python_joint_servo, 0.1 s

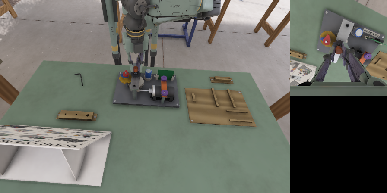R joints -65 110 62 128 58 97 100, 546 -35 984, 1 -1 -100, -17 99 -1, 20. Torso joints 607. Base. Camera 1026 -79 1411, -59 12 -80, 14 99 4
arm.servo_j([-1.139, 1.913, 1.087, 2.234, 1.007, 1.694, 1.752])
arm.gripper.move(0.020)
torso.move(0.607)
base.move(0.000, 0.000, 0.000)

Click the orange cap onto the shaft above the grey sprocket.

arm.servo_j([-1.139, 1.907, 1.097, 2.243, 1.017, 1.687, 1.749])
arm.gripper.move(0.010)
